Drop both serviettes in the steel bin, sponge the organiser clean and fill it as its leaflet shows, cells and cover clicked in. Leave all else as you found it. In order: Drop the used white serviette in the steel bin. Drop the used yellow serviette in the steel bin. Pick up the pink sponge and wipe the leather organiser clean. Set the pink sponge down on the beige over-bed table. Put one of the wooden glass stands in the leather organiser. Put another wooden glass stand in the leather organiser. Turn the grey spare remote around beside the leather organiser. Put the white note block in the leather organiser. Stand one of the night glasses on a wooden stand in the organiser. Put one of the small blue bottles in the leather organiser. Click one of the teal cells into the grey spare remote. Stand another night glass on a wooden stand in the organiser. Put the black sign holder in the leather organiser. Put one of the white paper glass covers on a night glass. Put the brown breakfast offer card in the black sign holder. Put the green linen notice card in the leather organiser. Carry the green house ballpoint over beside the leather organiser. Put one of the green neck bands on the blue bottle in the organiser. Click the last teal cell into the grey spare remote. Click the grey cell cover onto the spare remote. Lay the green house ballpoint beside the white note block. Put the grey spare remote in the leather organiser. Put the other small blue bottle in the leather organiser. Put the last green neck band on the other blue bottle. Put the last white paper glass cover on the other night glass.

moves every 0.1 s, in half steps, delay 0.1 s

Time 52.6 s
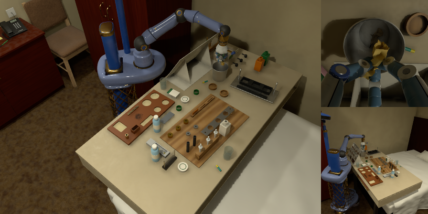C548 R590829645500600500404500472000t500492648i506505648m493504648e522760689

R503528497t500494497i502500495m497501496
R502518499t500483498i518509498m483510499
Rt500478500i521511500m480511500
Rt500482502m482511502
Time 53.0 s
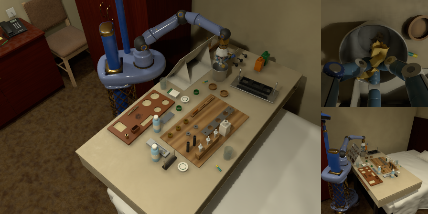C548 R591834644500600500404500472008t500487645i509506645m490506645e523764690

Rt500492501i509505501m492505501
R500500500501500502500i502501500m498501500
hold
hold
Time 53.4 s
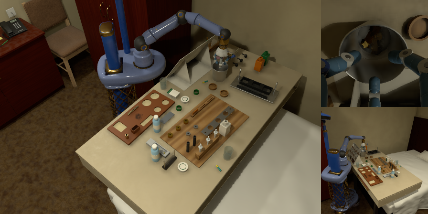C548 R591834645500600500404500472045t500470647i527516647m473515647e523764689

hold
hold
hold
R498494501
R498486501500498500500t500497500i502501500m498502500
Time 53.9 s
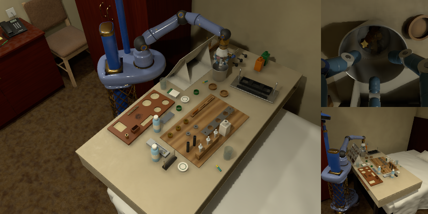C548 R591834645499600500404500472045t500470647i526515646m474515646e524764689

R494472507500490500500t500492500i507504500m493504500
R490460511500478500500t500486500i512507500m488507500
R481448521500464500500t500483500i515509500m485508500
R475438528500450500500t500486500i513507500m487507500
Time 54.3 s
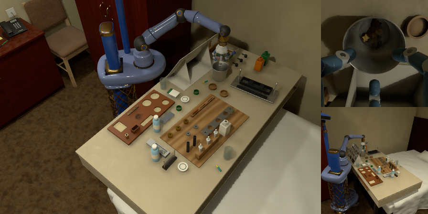C548 R589827646500600500408500461064t500459647i534520647m466520646e522761690

R472432536500440500500
R471430539500432500500
R473430538500430500500
R473430538501430502500m499501500e462460508
